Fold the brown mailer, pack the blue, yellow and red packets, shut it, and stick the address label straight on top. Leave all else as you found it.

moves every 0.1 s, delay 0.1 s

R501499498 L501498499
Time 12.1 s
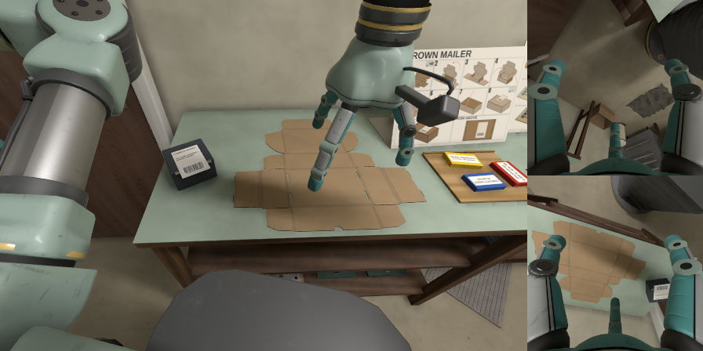C546 R532554309500600500402500520142t500418647i571541647m429541647e596516291 L382566311500600500598500480142t500582647i571459647m429459647e448522326 E511546

R501497499 L501496499
R501491499e500493500 L501491499e501494501
R501483499e500485500 L501483498e501486501
R501474498e500476500 L501473498e501477500
R501466498e499470499 L501466498e501471499
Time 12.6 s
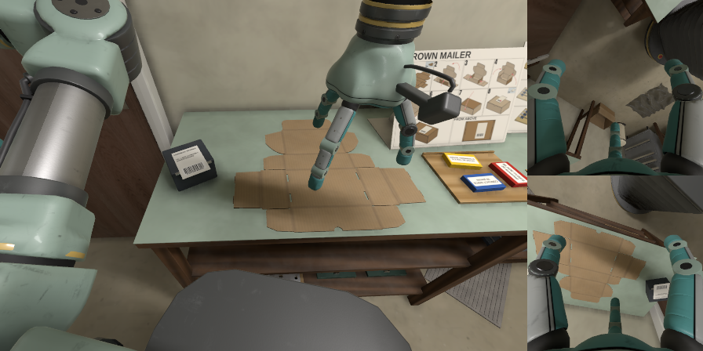C546 R532553309500600499402500520142t500418647i571541647m429541647e596515291 L382565311500600500598500480142t500582647i571459647m429459647e448521325 E511546

R501466498e499469499 L501466498e501471500
R500468498e500471500 L501468499e501472500
R500471499e500473501 L501470499e501474501
R501471499e500473501 L501470499e501474501
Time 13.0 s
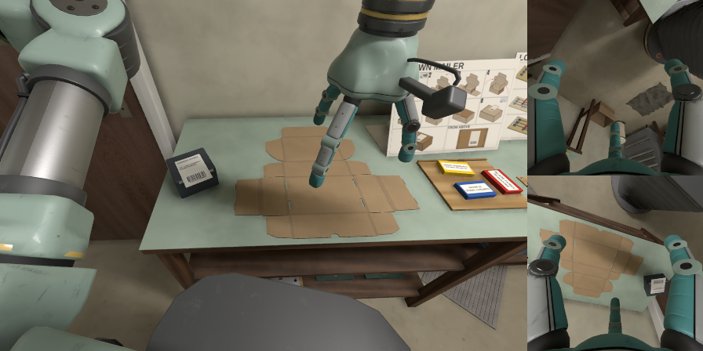C546 R532552309500600500402500520142t500418647i571541647m429541647e596514291 L382564311500600500598500480142t500582647i571459647m429459647e448520325 E511546

R501471499e500472500 L501470499e501473501
R501471498e501472500 L500470498e501474501
R501471498e500472500 L500471498e501474501
R501473498e501474501 L501472498e501476501
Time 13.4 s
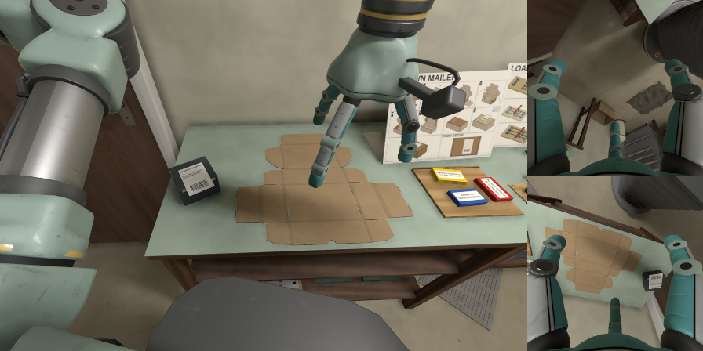C546 R532552309500600499402500520142t500418647i571541647m429541647e596514290 L382564311500600500598500480142t500582647i571459647m429459647e448520325 E511546

R501478498e501478503 L501477499e502479503
R501486499 L501485499
hold
hold
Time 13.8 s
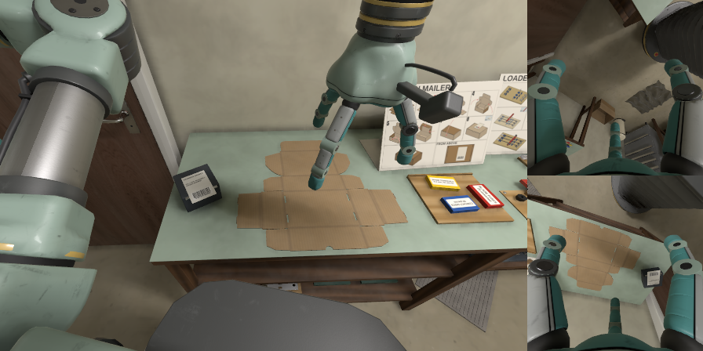C546 R532553309500600500402500520142t500418647i571541647m429541647e596516291 L382565311500600500598500480142t500582647i571459647m429459647e448521326 E511546

hold
hold
hold
hold
hold
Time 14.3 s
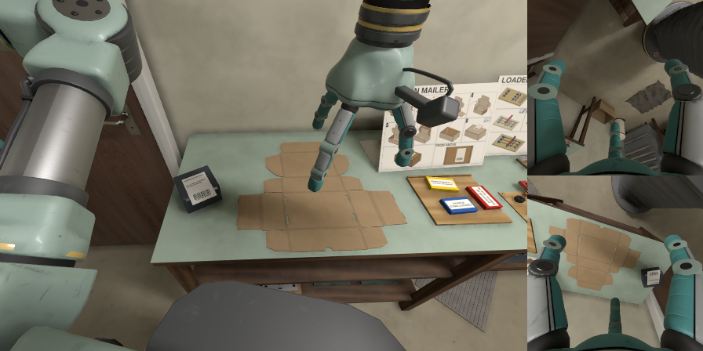C546 R532554309500600500402500520142t500418647i571541647m429541647e596516291 L382566311500600500598500480142t500582647i571459647m429459647e448521326 E511546

B499494504
B498482511
B497468519
B496457526
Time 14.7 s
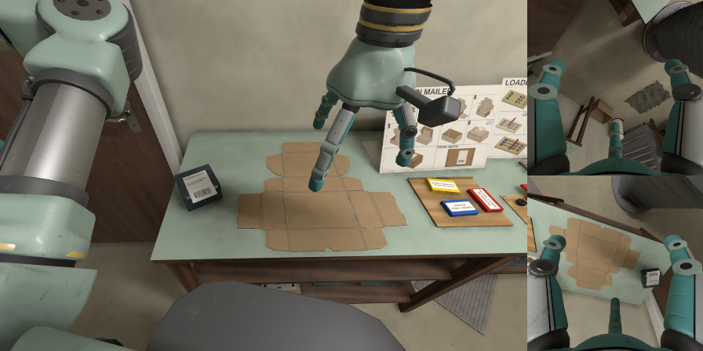C546 R533554308501600499402501520142t500418647i571541647m429541647e598516290 L383567311501600500598499480142t500582647i571459647m429459647e450521325 E511546

B496447532
B495441535
B495439537
B495441536
